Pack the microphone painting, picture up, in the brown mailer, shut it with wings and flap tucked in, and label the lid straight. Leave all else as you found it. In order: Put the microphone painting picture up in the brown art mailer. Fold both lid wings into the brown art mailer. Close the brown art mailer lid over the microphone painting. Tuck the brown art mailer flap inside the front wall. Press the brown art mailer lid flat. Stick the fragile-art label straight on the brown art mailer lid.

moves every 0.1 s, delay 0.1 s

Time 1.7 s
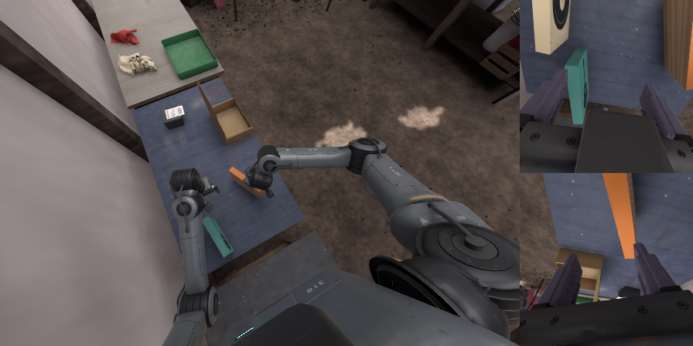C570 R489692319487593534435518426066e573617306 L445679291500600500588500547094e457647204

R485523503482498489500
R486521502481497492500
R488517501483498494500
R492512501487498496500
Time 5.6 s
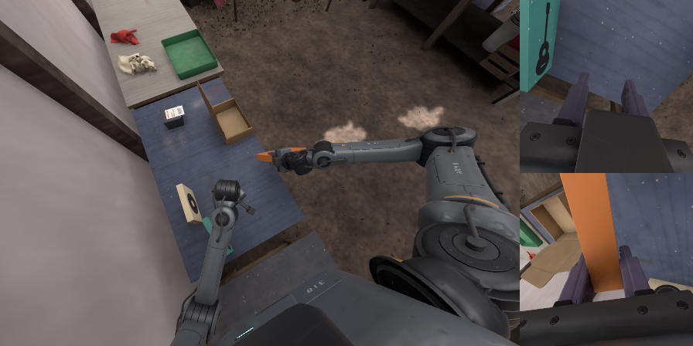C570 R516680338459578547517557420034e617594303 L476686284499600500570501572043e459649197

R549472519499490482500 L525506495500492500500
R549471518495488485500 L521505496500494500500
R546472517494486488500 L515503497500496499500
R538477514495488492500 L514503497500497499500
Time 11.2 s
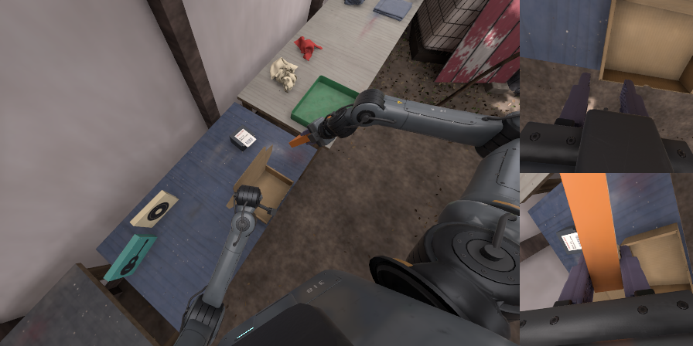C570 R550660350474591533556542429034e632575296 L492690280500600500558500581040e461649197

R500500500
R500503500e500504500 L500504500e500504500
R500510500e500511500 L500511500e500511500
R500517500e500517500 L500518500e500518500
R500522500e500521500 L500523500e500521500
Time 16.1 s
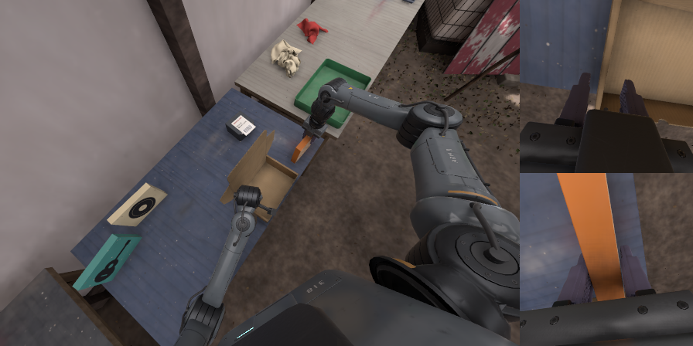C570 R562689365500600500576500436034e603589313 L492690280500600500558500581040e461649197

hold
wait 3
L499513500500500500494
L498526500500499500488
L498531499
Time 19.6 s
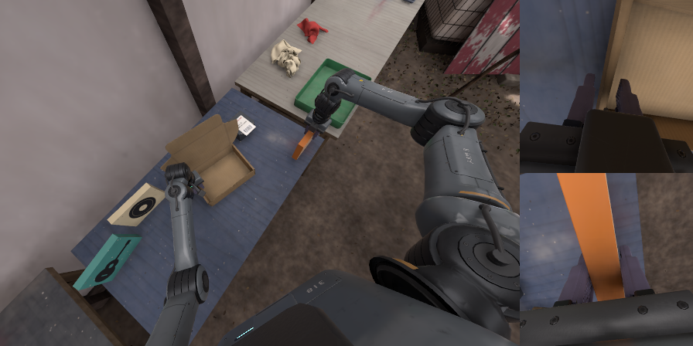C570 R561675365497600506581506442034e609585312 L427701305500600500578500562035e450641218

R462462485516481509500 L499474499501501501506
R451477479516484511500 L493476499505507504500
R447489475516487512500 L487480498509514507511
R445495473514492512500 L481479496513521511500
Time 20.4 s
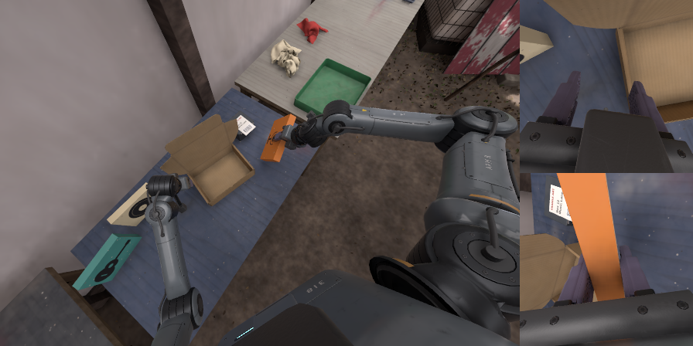C570 R517660346462581544584550480034e617585306 L414677303480591536597514517075e445647198

R448498472503509509500e463521515 L474468496513531525511
R448498472500511507500e452524518 L474467495512532527500e454490457
R448499472496513505500e439526518 L475466495511532528504e446481455
R448499472493514504500e427526514 L476466495510533530500e444473455
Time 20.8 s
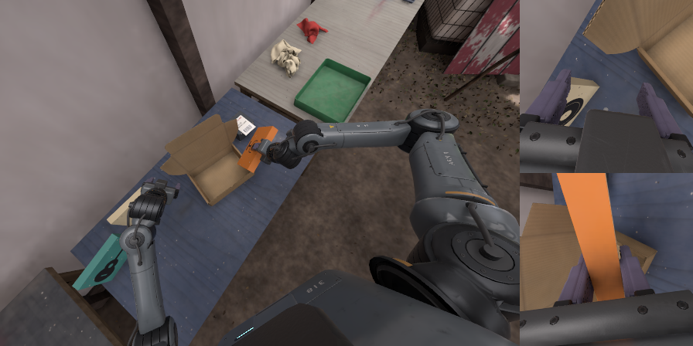C570 R494659333462577551574558467034e596595314 L403663301471572563582552478090e425643180

R449500471489515503500e418521510 L477466495509533531500e449467458
R450500470485515501500e415500509 L478468495508531531500
R452500470483515500500e420479509 L479469495508529530500
R462500476485512499500e440472506 L483473496507525526500
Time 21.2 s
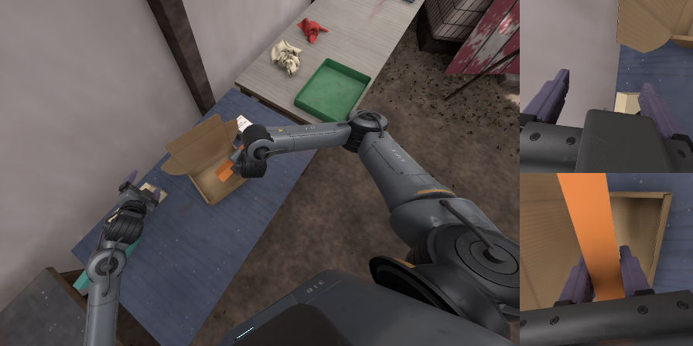C570 R475660322469585543564552443034e570600317 L395650299476552582540582459090e409632167

R474500483488508499500e462476503 L488480496505520521500
R488499492493504500500e483486501 L495489498503512512500
R497499498e497496501
Re500499500 L500500501500500500500
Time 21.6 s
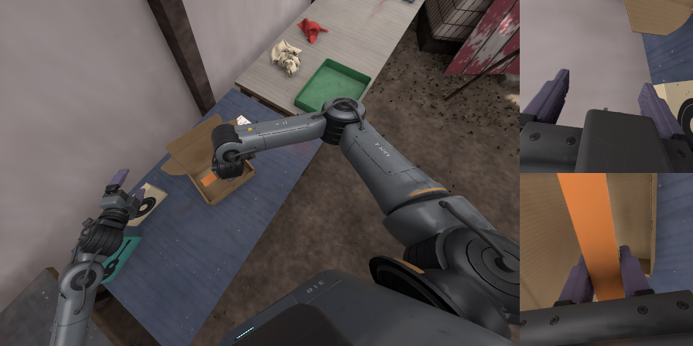C570 R465660315474591533557542430034e551590319 L390643297486542590506591458090e400620158

hold
R498501501
R491514508502500502500e498502499 L500500500
R484527514505501504500e497508497
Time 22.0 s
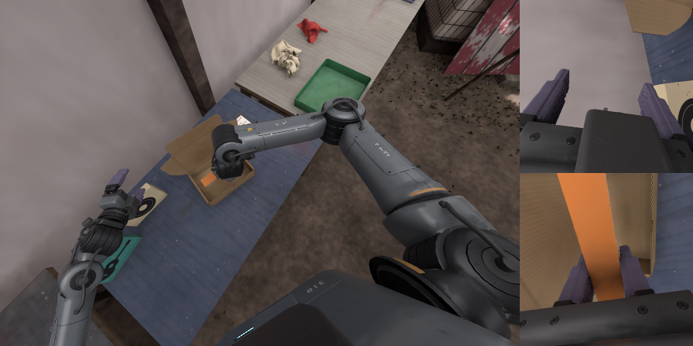C570 R464661316473591533557543430034e551590319 L390643298485542589507591458090e400621159

R481531517506501505500e497513495
R481531517505500505500e496513494
R483531517505500504500
R486529514505500504500
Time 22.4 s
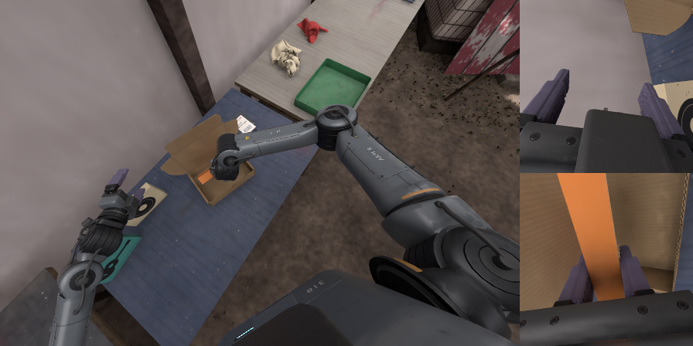C570 R456675323468586540554551433034e549594317 L390643297485542589507591458090e400620159

R490525509504500503500
R495522506503500502500
R496520505502500502500
R497519504501500501540
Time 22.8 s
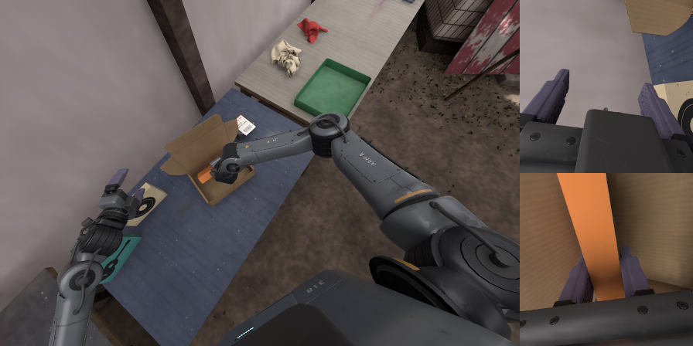C570 R452686327465583544552556436034e547599314 L390643297485542589507591458090e400620159

R499511502501500501540
R500503501501500501540
R500499501500500500540
R500499500500500500540
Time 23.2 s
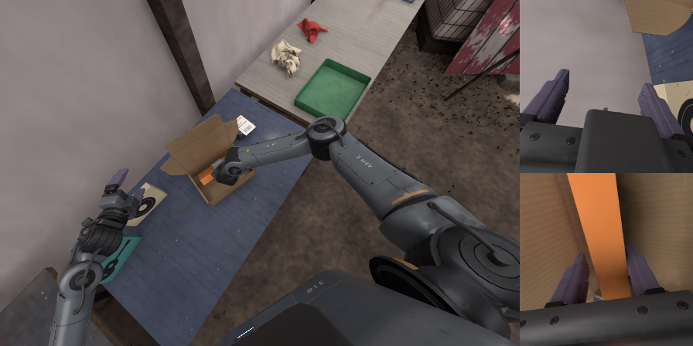C570 R452690328464582545551557436054e546601313 L390643297485542589507591458090e400620159

R500500500500500500533
R500500500
hold
hold
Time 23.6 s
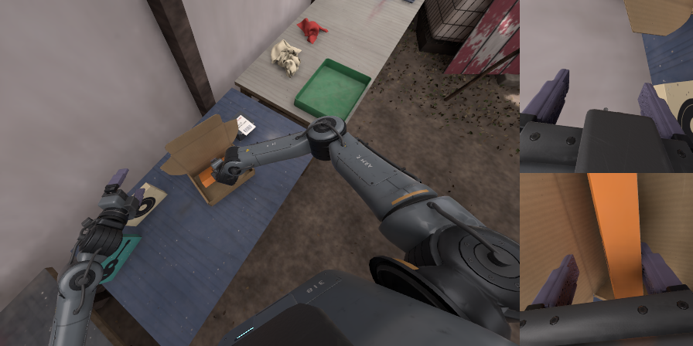C570 R451690328464582545551557436080e546601313 L390643297485542589507591458090e400620159

hold
R500501499
R502506497497500498500
R504512495495500496500
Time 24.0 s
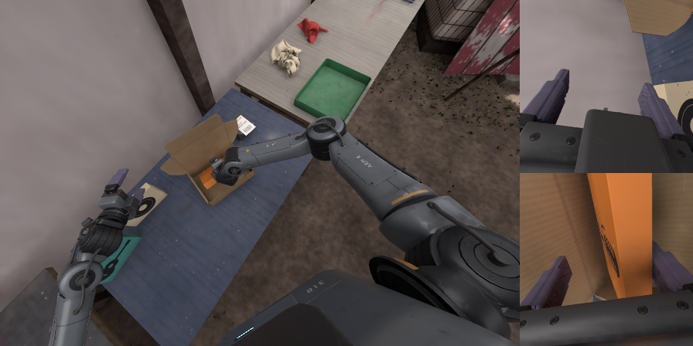C570 R452691327465582544551557436094e546601313 L390643297485542589507591458090e400620159

R504514495494500495500
R505515494494500495500e491503495
R504515495494501495500
R503516496493500495500
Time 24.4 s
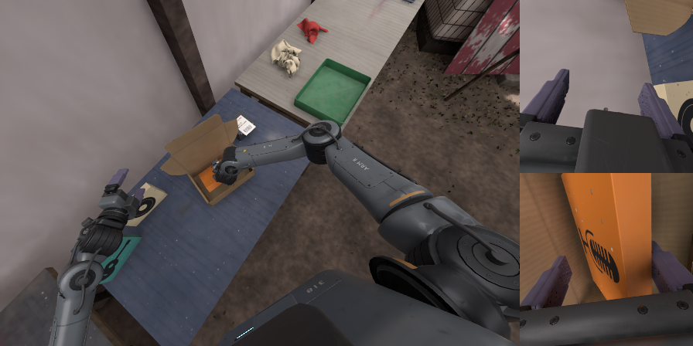C570 R454697325471588537555547431094e543603311 L390643297485542589507591458090e400621159

R503516496493500495500
R503515497494500495500
R502515498495500495500
R501514499495500495500
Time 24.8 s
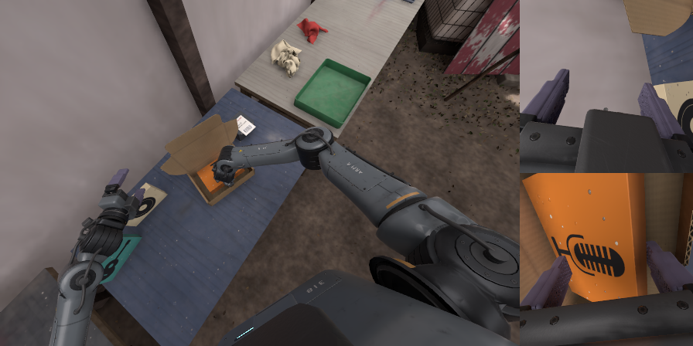C570 R455704323478593528558536427094e539606308 L390643297485542589507591458090e400621159

R500513500495500496500
R500512500496500497500
R500510500497500498500
R501505499
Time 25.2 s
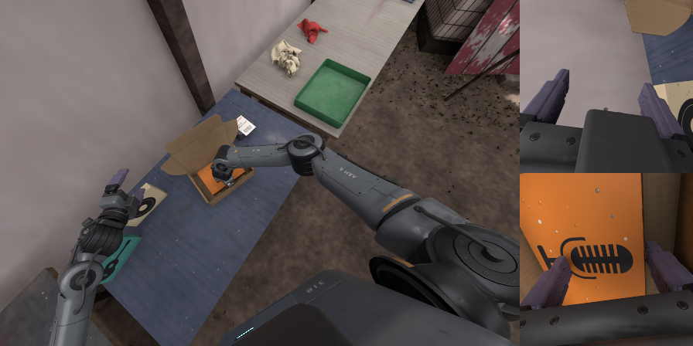C570 R455710323483596521560527425094e532608303 L390643298485542589507591458090e400621159

R503486496499500499500
R507466493
R509456495501500501500
R511455500502498503500e525480522
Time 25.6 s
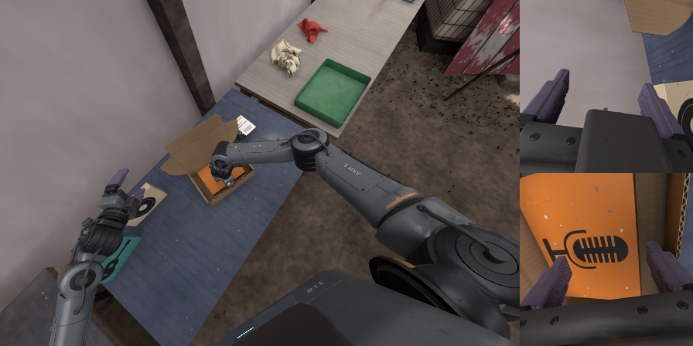C570 R457701321484597520560526424094e535605307 L390643297485542589507591458090e400621159

R515459514505496506500
R520463529507493510500 L503499502500499500481
R523467538509491512500 L516493514500496500500
R524469541509491513500 L531486526500493500463
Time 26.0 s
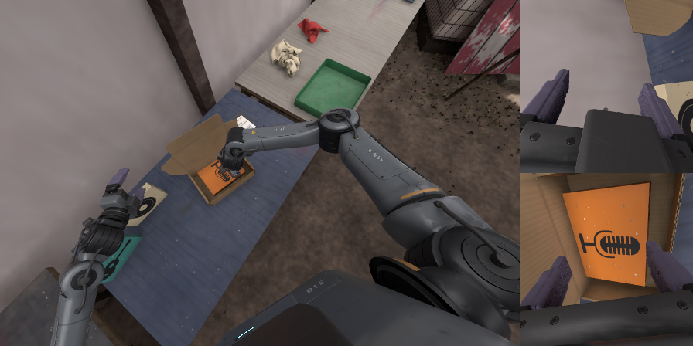C570 R464684329471592526562539432094e552597317 L391643298484542589507591458090e400621159

R523469541509491513500 L537482532500492500500
R523469541510491513500 L538481532500491500460
R522470540510491514500e554484499 L537482532500491500461
R523470540510491514497 L537482532500491500460
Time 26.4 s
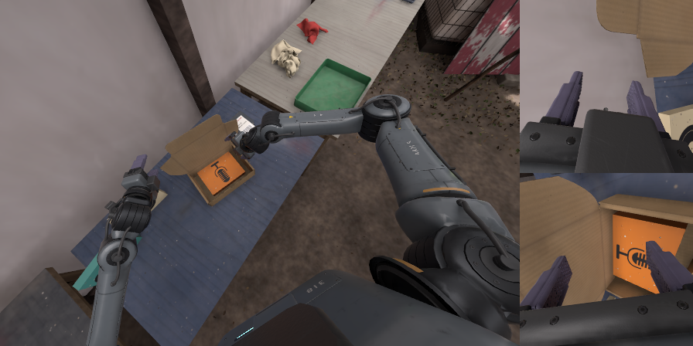C570 R475669349448578534560562450094e583588320 L409634314472542586513591460044e409633180

R523468540510491514500 L536483533500491500473
R523468540510491513500 L535485533500492500478
R523469539510491513500 L531489534500492500500
R522469539509491514497 L527494535500492500500
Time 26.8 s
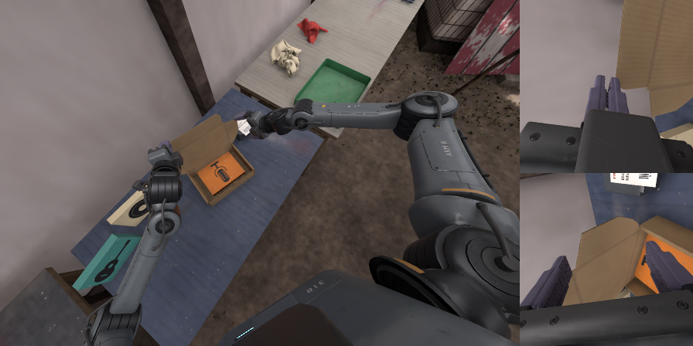C570 R484656364431563536553578466091e597584317 L423628326463542583517591461006e411632199

R523468539509491514500 L522498537500492500500e513480558
R523470536509491513500 L518501536500493500500
R515482522506494508500 L511502522
L503500507500499500503
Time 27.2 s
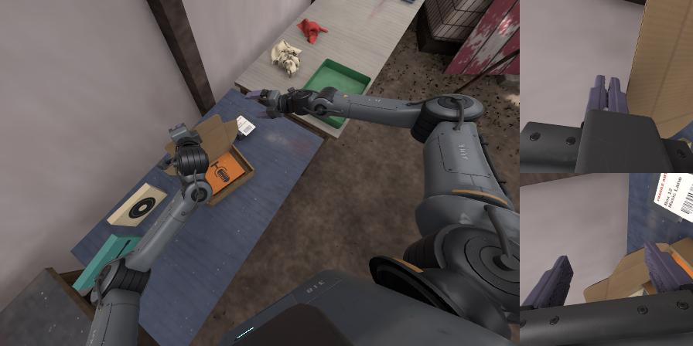C570 R494643380416543533540590484090e606583313 L432627342454542578521591463006e415623224

L498501499500500500503
L499500499501500500503
L501500500500500500503
L501500500500500500503
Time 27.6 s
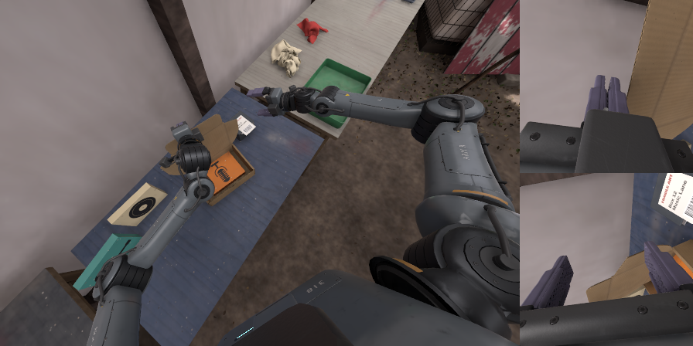C570 R494643381416542533539591485090e607583313 L432627342454542578521591464007e416623226

hold
hold
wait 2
L499500500500500500503
L500500500500500500503
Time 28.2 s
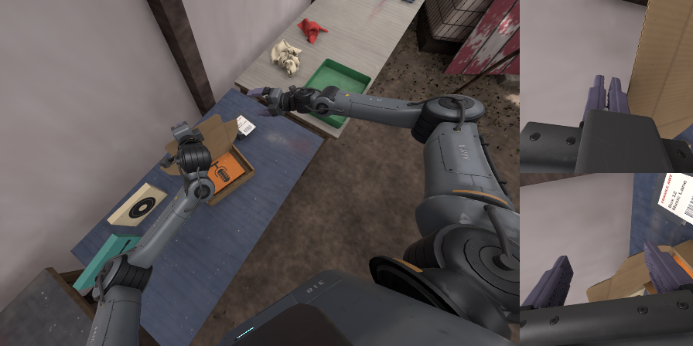C570 R494643381416542533539591485090e607583313 L432627342454542578521591464008e416623227

L500500500500500500495
hold
hold
hold
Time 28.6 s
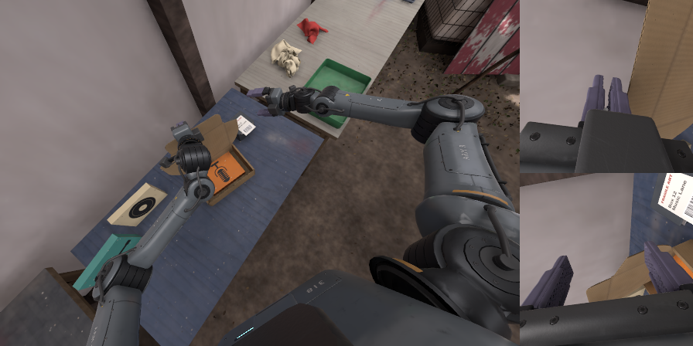C570 R494643381416542533539591485090e607583313 L432627342454542578521591464002e416623227

L496508506
L493516510
L498518504
L505514494
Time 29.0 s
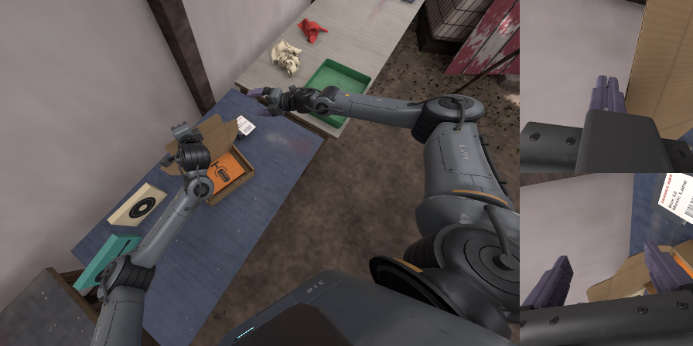C570 R494643381416542533539591485090e607583313 L431631345454542578521591464002e419625226

L511511486
L515509482
L515511483
L513513485
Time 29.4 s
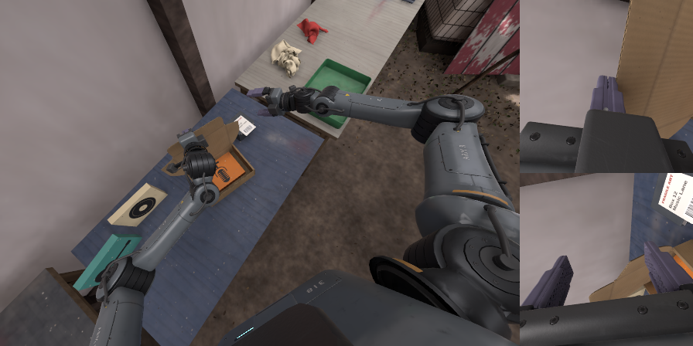C570 R494643381416542533539591485090e607583313 L434634340454541579521591465000e417624225

L512516486
L512519487498500500500
L511523488501500502500
L510527490505500505500
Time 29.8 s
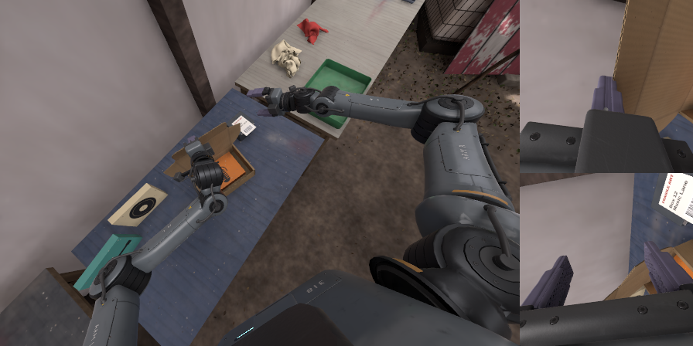C570 R494643381415542533539591485090e607583313 L439637334453539580521592468000e416622226

L507525493509500507500
L505517496513500509500e514514494
L503515497515500510500e519519489
L503516496515500509500e522520488
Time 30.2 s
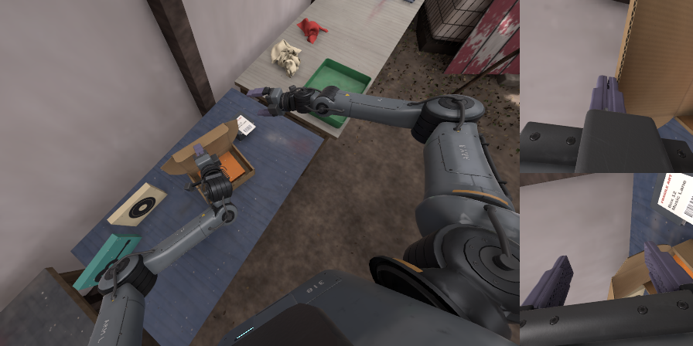C570 R494643381416542533539591485090e607583313 L442645331450523584512597481001e420626225

L503515497514500509500e522519489
L501510499512500508500e520516491
L499497501503500502500e509509491
L497484505494500497500e498503492
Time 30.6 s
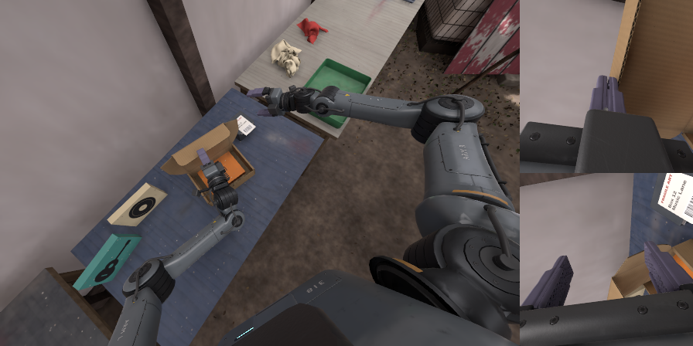C570 R494643381416542533539591485090e607583313 L442650330449497586499600502001e428634221

L492474511490500494500e496502493
L486471513489500494500e494500495
L480474495493501496500
L473482474496502498507
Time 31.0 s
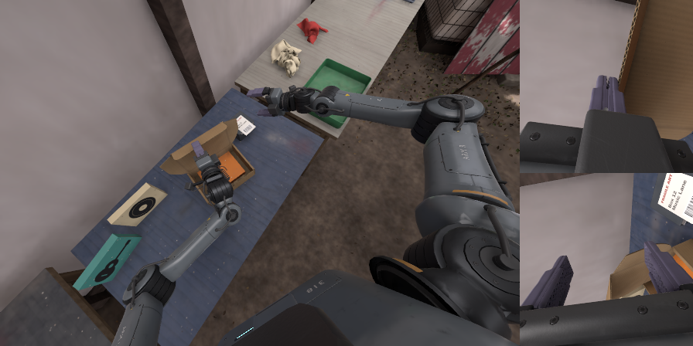C570 R494643381416542533539591485090e607583313 L439640334449511585506599490002e427635218

L466492466495505498500
R498502500 L462497469493509497513
R491504503 L460499472492511496500
R483508503 L460501473491512496529e441453442
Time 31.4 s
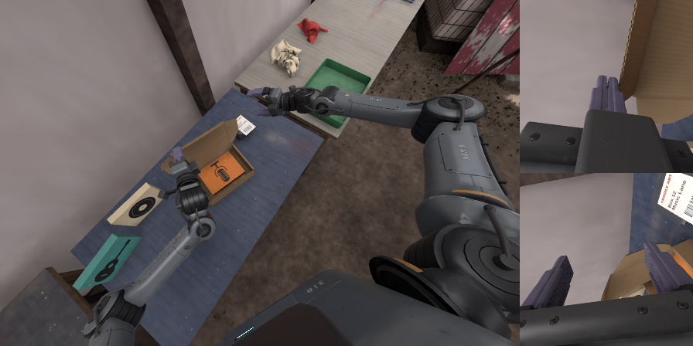C570 R494643381416542533539591485090e607583313 L425635322457521588508598481003e408629201

R480511503 L460507477491513496500e450447448
R479511504 L457513482491512496531e464451457
R480511505 L460523492492511497500
R481511505 L462529503494509498540
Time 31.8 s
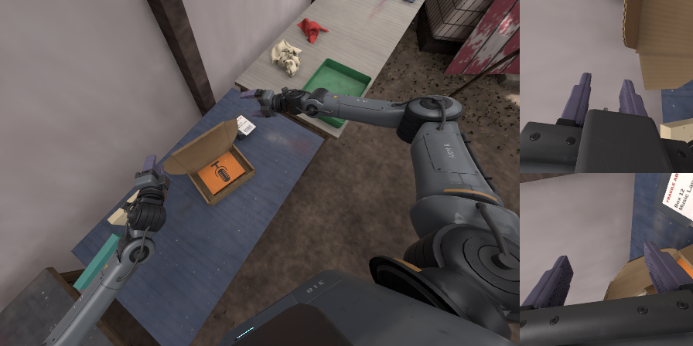C570 R485648383415542533539591485090e597587317 L405639311476536590508593465053e386606177

R481511505 L466532511496507498531
R481510504e478505505 L469532514496506498500
R487507502 L481521509498504499500
L493507503
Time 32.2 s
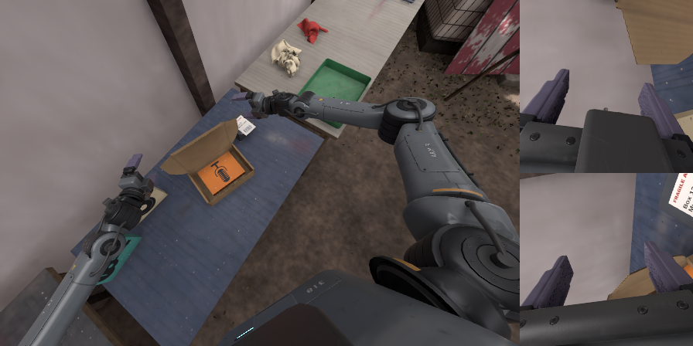C570 R477652384415542533539591485090e590590318 L392651315485542590507591459090e385606179

hold
hold
R488504496 L507504512
R477508492 L514508522
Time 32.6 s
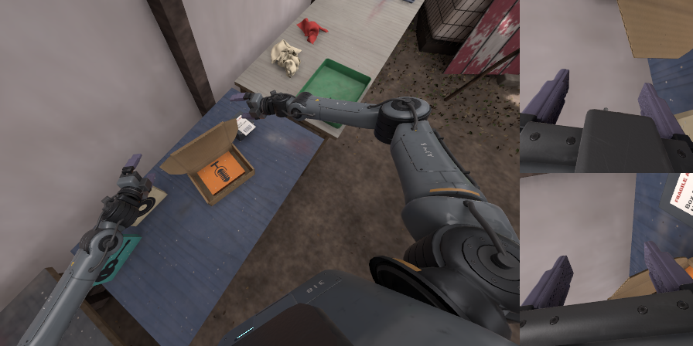C570 R476653384416542533539591485090e588590318 L390653316486542590507591459090e386606180

R479508490 L516508520
R488505489 L513504510
R496505487 L512504501
R501505485 L514505495
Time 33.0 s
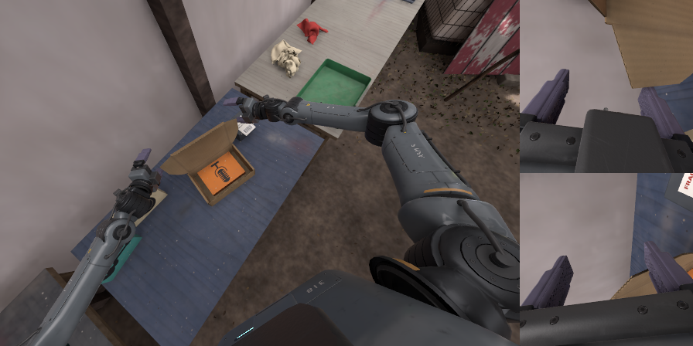C570 R469656381416542534539591485090e584593318 L396656323486542590506591459090e389611187

R504506481499501500500 L518506491500499499500
R506507477499504501500 L521506488500497499500
R505506475498507501500 L524506489501494498500
R503506473498509501500 L526506490501491497500
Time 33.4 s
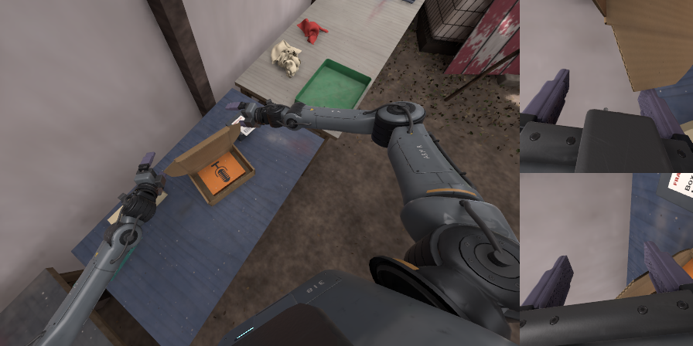C570 R473657375418543539540590484090e591593317 L401657318481543588506590457090e390613184

R500506472497510501500 L527506494500489497500
R498506475497512499500 L524505496498488497500
R495506478496512496500e494502501 L522506499495488497500
R491505482494510494492 L519505504493489496492
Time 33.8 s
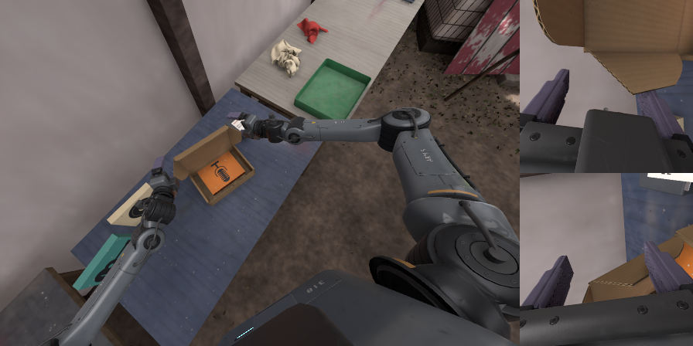C570 R473659366425545548539589476090e593595315 L410659315470546584514589457090e394619186

R487502491492505493500 L513502511491495493500
R485499498490499492480 L505498515490501491480
R486497502489493491500 L499497512489507492500e522519507
R490498502488489490489 L498499508489510492470e526521510
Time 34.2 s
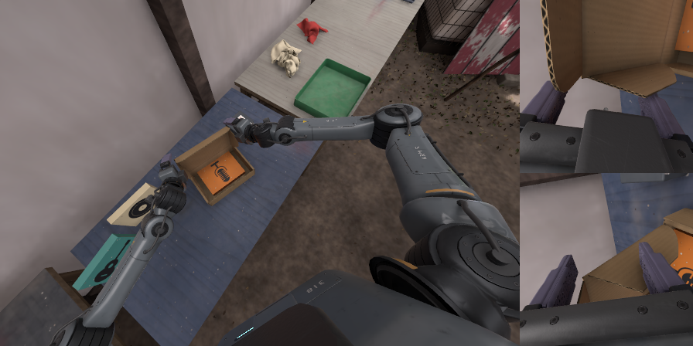C570 R469660361435558548546581464071e586594318 L415660319468559574525581447090e401625193

R494499501489488490500 L500501505488512492500
R495500499491488490497 L501500504489512493495
R496500498494489492500 L502500502491511496500
R498501495496490494500 L504502500493510499500
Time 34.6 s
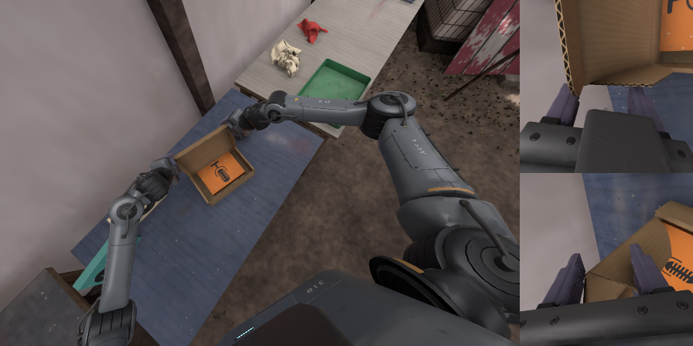C570 R466660363438574528563567462058e578587321 L415659322487573567523568430059e410631200

R499502494498491495500 L505503499494509500500
R500503493499491495500 L506504498494509500500
R504505487501490498500 L511506493498510501500
R510508481503489502500 L517508487503511503497
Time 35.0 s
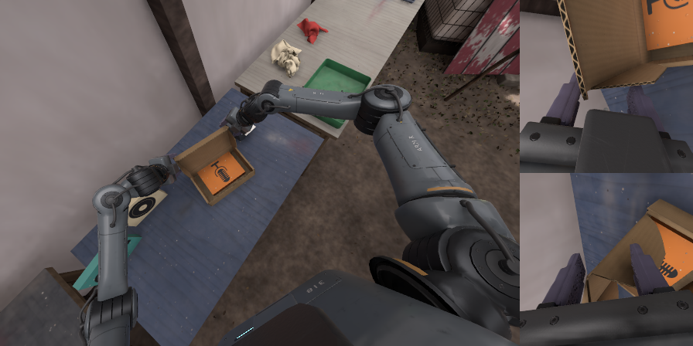C570 R466661360442580517575560472058e574584322 L417661321497580560512560421059e410629206

R515513475504491505500 L522513480506509504500
R515515474505494507500 L522515479507507504500
R515516475506495507500 L520516481509506505500
R514518476508494507500 L520517482510506507500
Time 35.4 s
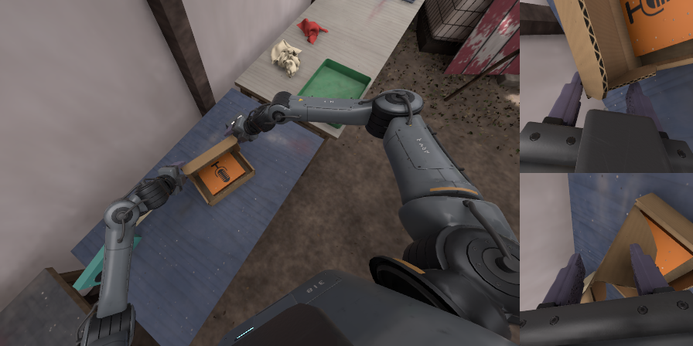C570 R471665352436575515573566484058e583587320 L423665314500575566500566425055e409632195

R514521478509495507500 L519521481508504507500
R514522479508497506500 L518523482507503507500
R513523482509499504500e514513491 L515524484506502508500
R511524485510499503497 L513525486505501510500
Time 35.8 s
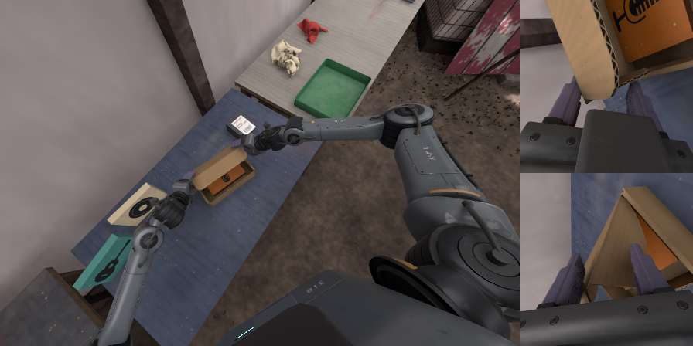C570 R477673343428567520568573497058e594594316 L431673306497567574488574433056e409633179

R508522489510497501500 L509522489503502510500
R506517492509496498500 L506517491500504510500
R503511497509495495500 L502511496498505511500
R501506500509494494500 L500505499497506511500
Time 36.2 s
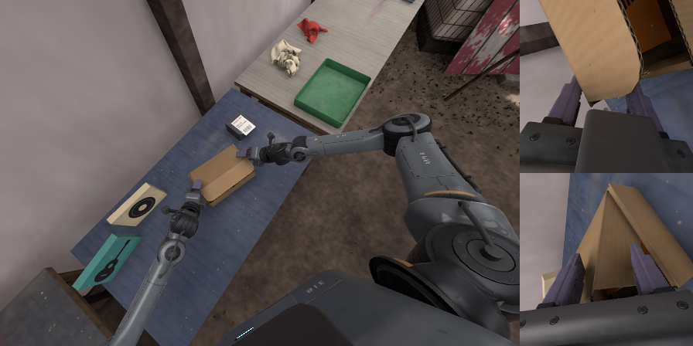C570 R481682338427563527567574511056e596598313 L435682301491563577475574437056e411634174

R500502501506495496500 L499501500498505507500
hold
hold
hold
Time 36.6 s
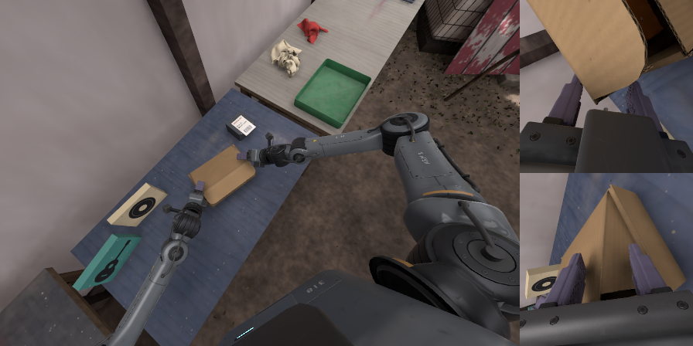C570 R481683338428564528570569521055e595598313 L434683301489564576464569437055e409633175

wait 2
L494491504496495497487
L487482509492489493474
L486480515492487492500
L488487518493487492470
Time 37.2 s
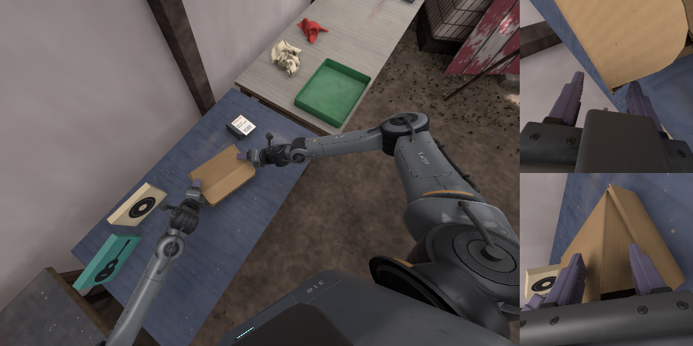C570 R481683338429564528570569521055e595598313 L432679303486569571472566431051e410634178

L494497525494486492500
L499505534496485492492
L503510539497485492500
L505512540497485492494
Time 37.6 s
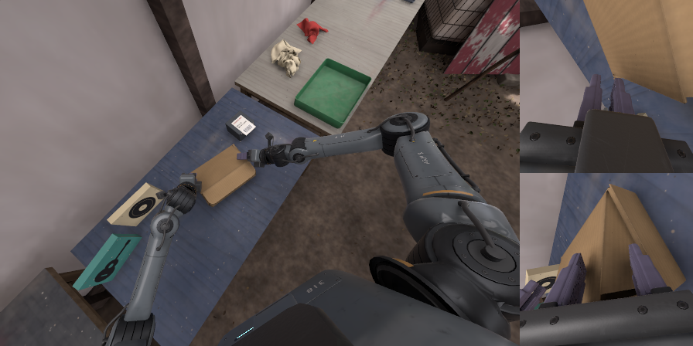C570 R481683338429564528570568521055e595598313 L429677314481576562496562422015e419639193

L505513541497485492500
L505513541497485493492
L505515540498486493500
L506517536498487493500
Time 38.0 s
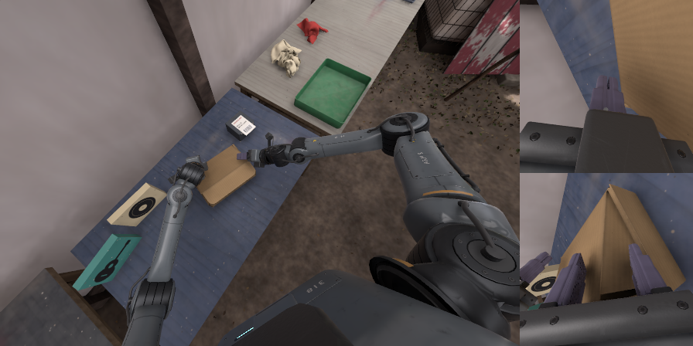C570 R481683338429564528570568521055e595598313 L431684334477582552524557421000e432636219

L507521526498491495500
L508525516499495498500
L507527507
R501498499500501501500 L507524503
